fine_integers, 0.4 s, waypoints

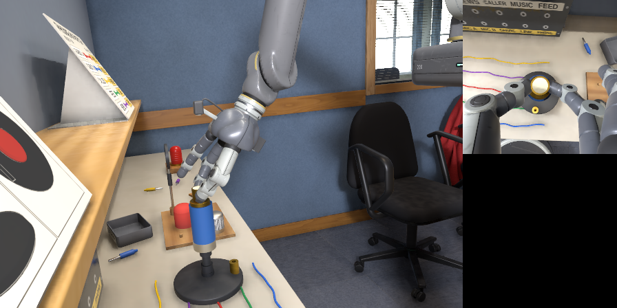R 637 21 214, 58 13 -80, 21 -98 0, 20, tips 0 -23 174, 30 95 176, 0 21 177, -30 102 174. Base. Camera 587 651 430, -2 -97 -23, -100 4 -8
63747,2141,21438,-29014,-3012,-9620,1979,0,-2253,17426,3034,9481,17589,0,2055,17674,-3034,10181,17407,0,0,0

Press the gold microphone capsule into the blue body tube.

63719,2165,20908,-29071,-3044,-9454,477,0,902,15877,3034,9542,17541,0,-2720,14765,-3034,10776,16967,2,0,-4
